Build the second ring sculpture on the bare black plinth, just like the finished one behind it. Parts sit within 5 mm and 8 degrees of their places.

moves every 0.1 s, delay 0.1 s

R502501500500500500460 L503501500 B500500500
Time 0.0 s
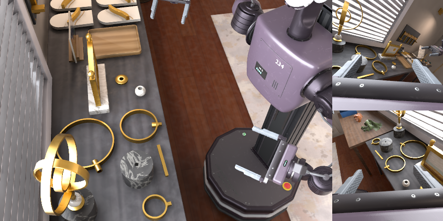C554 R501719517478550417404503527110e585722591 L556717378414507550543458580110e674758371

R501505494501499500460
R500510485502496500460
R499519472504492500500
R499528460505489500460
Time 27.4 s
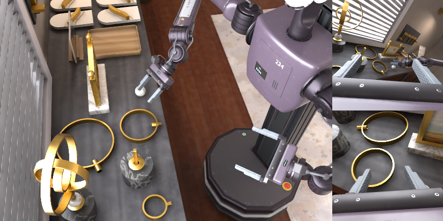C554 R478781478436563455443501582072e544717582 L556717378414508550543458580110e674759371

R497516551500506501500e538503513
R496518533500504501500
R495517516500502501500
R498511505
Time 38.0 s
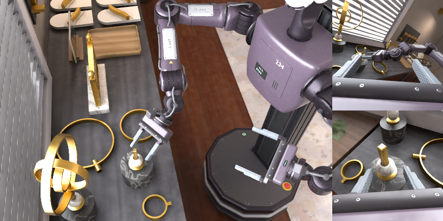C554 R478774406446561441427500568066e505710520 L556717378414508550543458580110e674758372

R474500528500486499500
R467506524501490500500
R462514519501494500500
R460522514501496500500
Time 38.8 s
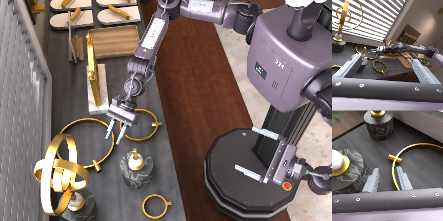C554 R449785422462562431412500548036e507715535 L556717378414508550543458580110e674758372

R498510497e497505485
R501503499e498503490
hold
hold
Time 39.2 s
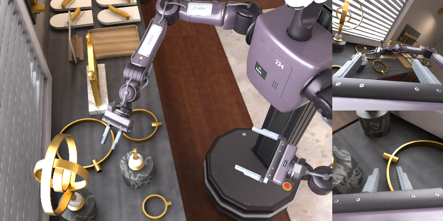C554 R446790420462561431412500548036e506717531 L556717378414508550543458580110e674759372

hold
hold
R501507497
R499515494
R498519492
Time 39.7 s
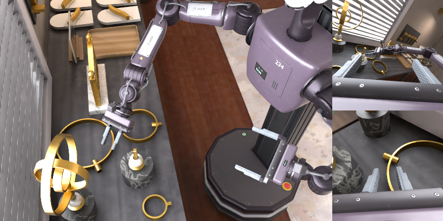C554 R446791420462561431412500548036e506717530 L556717378414508550543458580110e674759371

R498520492500501501500
R498519493
R498517494
R499513495
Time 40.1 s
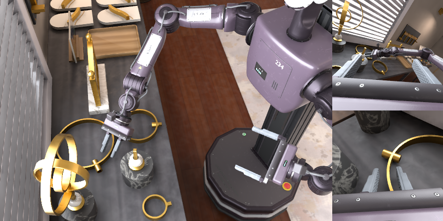C554 R444800416461561431413500549036e505722524 L556717378414508550543458580110e674759371

R500509497
hold
hold
R502500500501500500464
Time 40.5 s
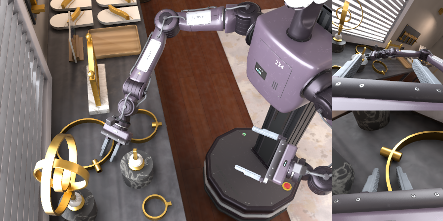C554 R443804415461561431413500549036e506725522 L556717378414508550543458580110e674759371

hold
R502499500500500500500
hold
hold
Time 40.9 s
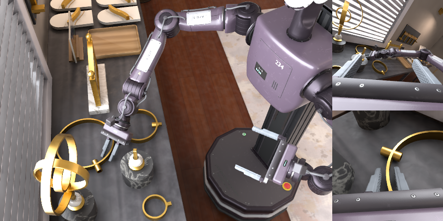C554 R443804415461562432413500549020e506725521 L556717378414508550543458580110e674759371

hold
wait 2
R502498500
R502495500
R503489500
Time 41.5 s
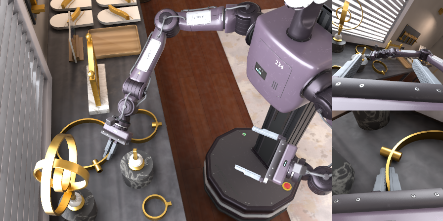C554 R443804415461562431413500549007e506725522 L556717378414508550543458580110e674759371

R506482501501499502500
R510478502502498503500
R513476502502496504500
R518473504503495505500
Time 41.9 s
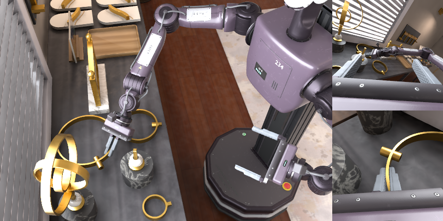C554 R446797416462562432412498547008e505721524 L556717378414508550543458580110e674759371

R523470506505494507500
R527468506506493511500e501480510
R529468507508491514500
R528468508510490518500
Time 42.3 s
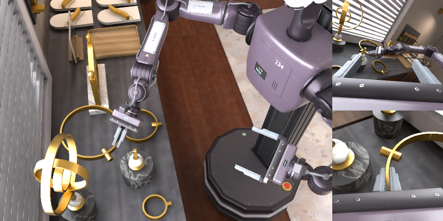C554 R456784418461562432409484538008e506713532 L556717378414508550543458580110e674759372

R526468508511490522500
R523469507512489526500
R521470506513489530500
R517471504514489531500
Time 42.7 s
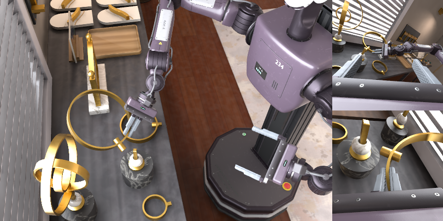C554 R466770422450558436416449518008e509704538 L556717378414508550543458580110e674759372

R515472502514489531500
R513471497515488532500e502485496
R511471494516487532500e502482492
R510470486519485531500
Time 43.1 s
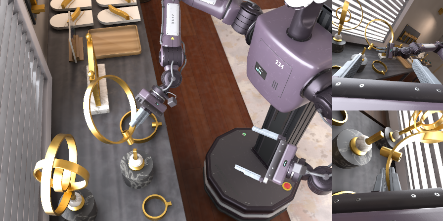C554 R472758422437545437449415490007e510697538 L556717378414508550543458580110e674758372

R509471480521484529500
R507478476520485524500
R505488477516488517500
R503498485509494509500
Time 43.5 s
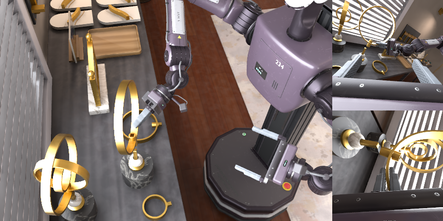C554 R474748414435539434491411455007e511686530 L556717378414508550543458580110e674758372

R502503494503498504500
R502503499
hold
hold
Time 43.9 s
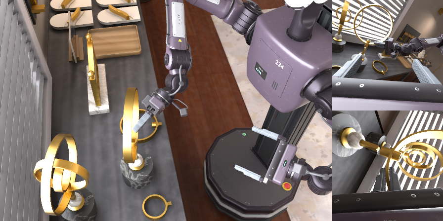C554 R474749411436539434498414450007e511684525 L556717378414508550543458580110e674758372

hold
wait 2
R503500499
R504502499499500499500
R504504499498500499500
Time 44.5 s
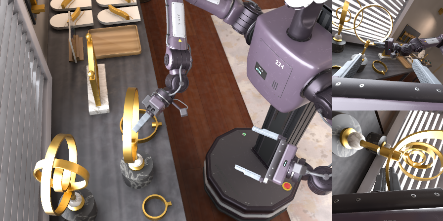C554 R474749411436539434498413450007e511684525 L556717378414508550543458580110e674758372

R503505499
R502505500
R502504499
R502504499
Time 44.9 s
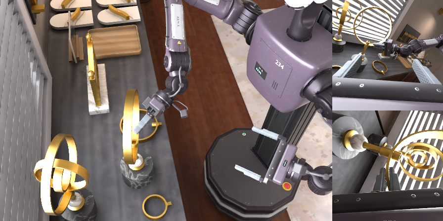C554 R474751411436539434497413451007e511686525 L556717378414508550543458580110e674758372

R502505499
R503505499
R503504499
R503505500
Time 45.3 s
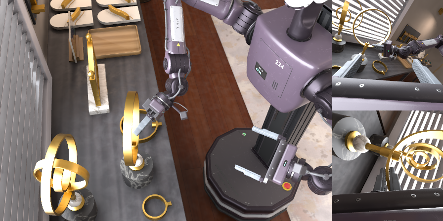C554 R475754411436539434497413451007e510687524 L556717378414508550543458580110e674758372

R502505500
R502505499
R502504499
R502503499
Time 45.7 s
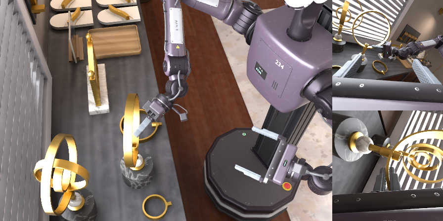C554 R475756411436539434497413451007e510688524 L556717378414508550543458580110e674758372

hold
R503500500
hold
hold
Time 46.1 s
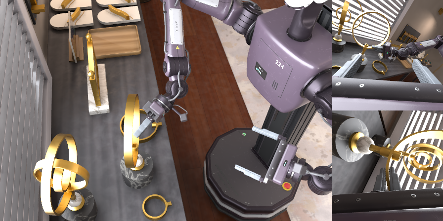C554 R475757411436539434497413451007e510688524 L556717378414508550543458580110e674758372

R502500499
R502500499501500500517
hold
hold
hold
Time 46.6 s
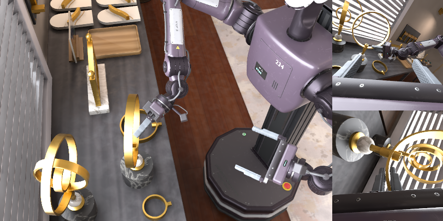C554 R475757411436539434497413451018e510688523 L556717378414508550543458580110e674758372

hold
hold
hold
hold
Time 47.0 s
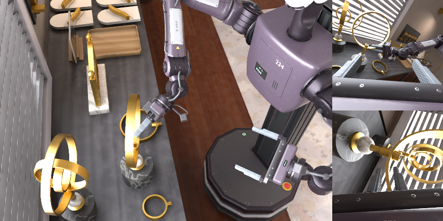C554 R475757411436539434497413451024e510688523 L556717378414508550543458580110e674758372

hold
hold
R504499501
R507498504
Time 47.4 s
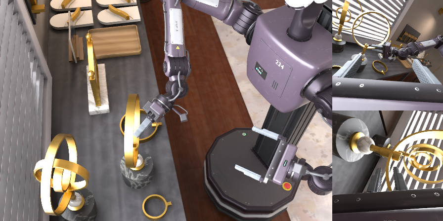C554 R475757411436539434497413451024e510688523 L556717378414508550543458580110e674758372

R510495508
R512494511499501499500
R514493512499501498500
R515494513499501497500
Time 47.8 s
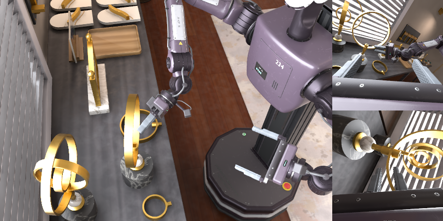C554 R478755415436539434496413452024e510687527 L556717378414508550543458580110e674758372

R517495514498502495500
R518496517497503492500e505500518
R520500521494507485500e505505523
R522506524490511477510e504512526
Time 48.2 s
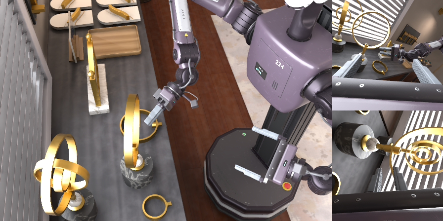C554 R485753422438543435485412455024e512686534 L556717378414508550543458580110e674759371

R517514522488515471500e502515523
R511519518487518468500e501516518
R506522513487520468500e499517512
R502522511487522468500e499515509
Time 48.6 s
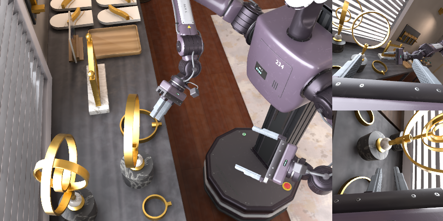C554 R491759432445557439440422481032e514690543 L556717378414508550543458580110e674759371

R500522510488524469500e498512504
R498521510489526470500
R497521509490527471500
R495521508491529472500
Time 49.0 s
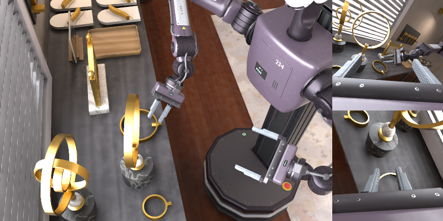C554 R490769437454571446412458520034e513695544 L556717378414508550543458580110e674758371

R494520505492531475500
R493519503493532477500
R491517502494534480500e492506481
R489515500496535484500e491504474
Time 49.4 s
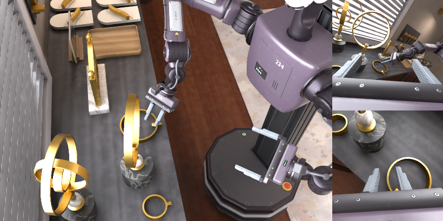C554 R486778439460581458423495564034e510698540 L556717378414508550543458580110e674759371

R489513497498536488500e491501465
R488512495500536491500
R487511493503536495500
R486510492505535498500
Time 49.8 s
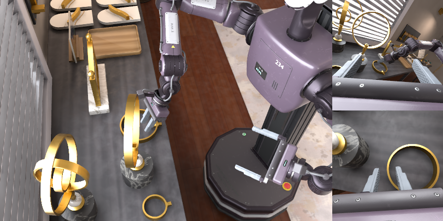C554 R480783438457588479467507594034e507698525 L556717378414508550543458580110e674759371

R489511492505529500500e503500445
R492511493504521501500e507495454
R495508497503512502500e506497470
R498506499501505501500e503500486
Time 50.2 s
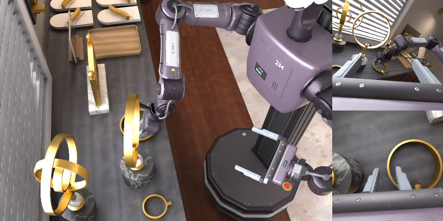C554 R474788435454589502505500600034e508697502 L556717378414508550543458580110e674759371

hold
hold
hold
hold
R500509500
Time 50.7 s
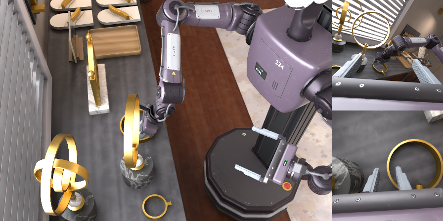C554 R474789435453588503508500600034e509696498 L556717378414508550543458580110e674759371

R498517500500501500500
R497522501
R497523501
R497523500
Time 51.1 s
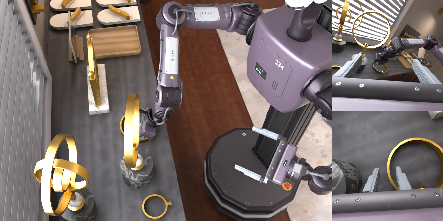C554 R472795435453588504509500600034e509699497 L556717378414508550543458580110e674759371

R498520500
R498515501
R499510501
R501505500
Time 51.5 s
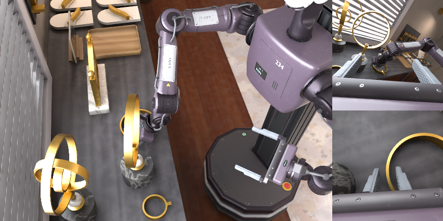C554 R470804435453588504508500600034e508704496 L556717378414508550543458580110e674759371

hold
hold
R502499500500500500466
hold
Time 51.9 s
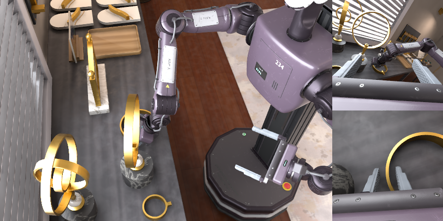C554 R470805435453588504508500600034e508705495 L556717378414508550543458580110e674759371

R502500500
hold
hold
hold
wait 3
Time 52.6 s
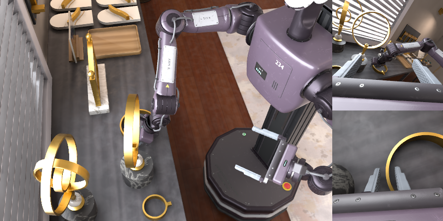C554 R470805435453588504508500600023e508705496 L556717378414508550543458580110e674759371

hold
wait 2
R502498500
R502496500
R504491499499499501500
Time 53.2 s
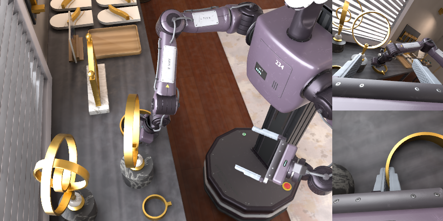C554 R470805435453588504508500600007e508705496 L556717378414508550543458580110e674759371

R508485498497497501500
R515477495493492500500
R523471492489488501500e497484534
R530468489485484501500e498485542
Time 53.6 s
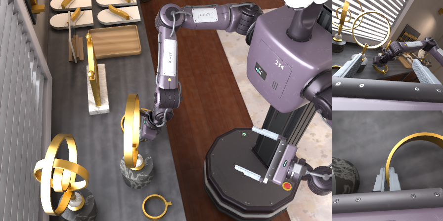C554 R473799434453588495502507600007e507701502 L556717378414508550543458580110e674759371

R534469487483481502500
R536469485481480502500
R538469484480480502500
R539468484480480503500
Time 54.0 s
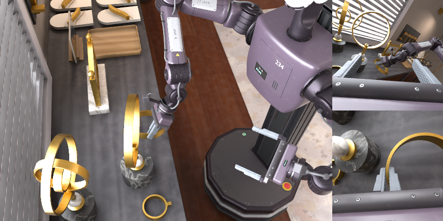C554 R487785429457581461476531592007e507696522 L556717378414508550543458580110e674759371

R539468484480480504500
R539467483480481505500e509516539
R539466483480482507500e509515531
R537463482480484509500e507515523
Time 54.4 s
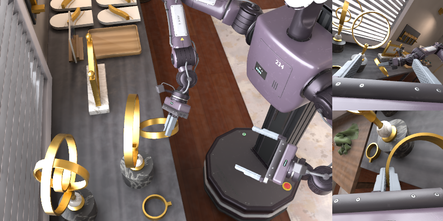C554 R503771422469561427449554567007e510700542 L556717378414508550543458580110e674758371

R535462482480486510500e504515515
R530461481481488511500
R526462481482490512500
R520462481482492514500
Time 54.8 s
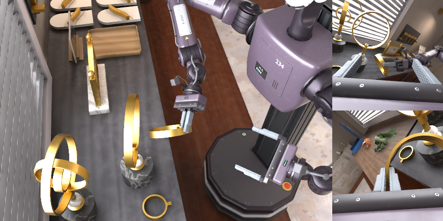C554 R518754414480533408429560537007e512705547 L556717378414508550543458580110e674758372

R513461482482494517500
R504462484482496519500e494508488
R496465485482498520500e494508484
R485468485481499520500e494511482
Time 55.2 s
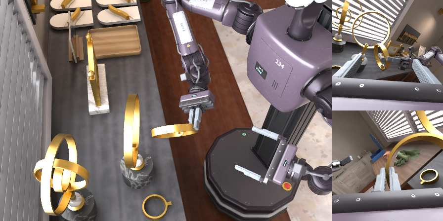C554 R523738407486503401414548514007e509709542 L556717378414508550543458580110e674758372

R477472485481500518500
R472479488483502515500
R472486491485503511500
R478491494489502506500
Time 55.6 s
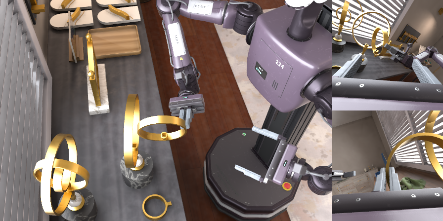C554 R513726401489473404404526504007e507714533 L556717378414508550543458580110e674758372

R486495496493501503500
R494497499
R500500499499500501500
hold
